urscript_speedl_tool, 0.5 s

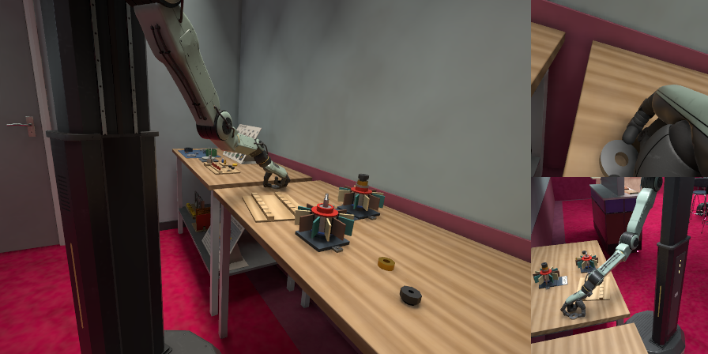R 76 374 1269, -2 96 27, 99 -2 12, 26, tips 22 25 129, 22 87 130, 8 53 77, -14 50 69. Base. Camera 372, 1 24 97, 100 -6 0

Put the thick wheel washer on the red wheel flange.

speedl(in_tool([0.003, 0.001, -0.028, 0.00, 0.00, 0.00]), a=5)
rq_move(230)
set_thumb([0.000, 0.000, 0.000])
set_index([0.000, 0.000, 0.000])
set_middle([0.000, 0.001, -0.002])
set_ring([0.000, 0.004, -0.002])
set_base([0.000, 0.000, 0.000])
